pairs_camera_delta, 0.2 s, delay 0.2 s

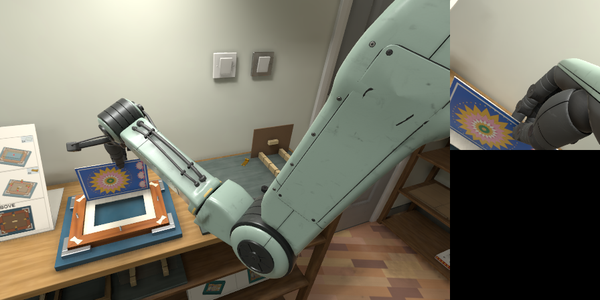R -300 32 710, -15 73 67, -39 -67 63, 0, tips 20 48 149, 31 65 150, 8 64 150, -13 50 69. Base. Camera 588, 5 -85 -52

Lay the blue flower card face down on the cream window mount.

position x=+2 y=+4 z=-2 rotation rx=+1.5 ry=-0.4 rz=+0.9 thumb thumb_x=+0 thumb_y=+7 thumb_z=-2 index index_x=-1 index_y=-3 index_z=-1 middle middle_x=+0 middle_y=-2 middle_z=-1 ring ring_x=+0 ring_y=+1 ring_z=+0 | base forward=+0 left=+0 turn_left=+0.0
